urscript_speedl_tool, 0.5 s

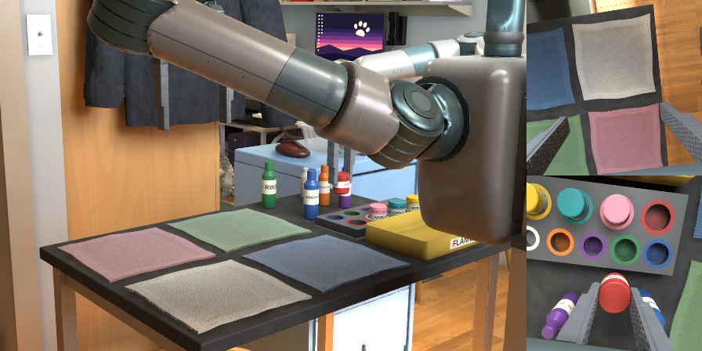R 198 409 1787, 0 100 1, -78 0 -62, 41. L -125 200 1345, 0 100 0, -77 0 -64, 128. Base. Camera 1274, 0 22 98, 100 -1 0

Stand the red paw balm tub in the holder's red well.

speedl(in_tool([0.168, 0.085, 0.002, 0.00, 0.00, 0.00]), a=5) # right
rq_move(184) # right
speedl(in_tool([0.000, 0.000, 0.000, 0.00, 0.00, 0.00]), a=5) # left
rq_move(0) # left
set_base([0.000, 0.000, 0.000])
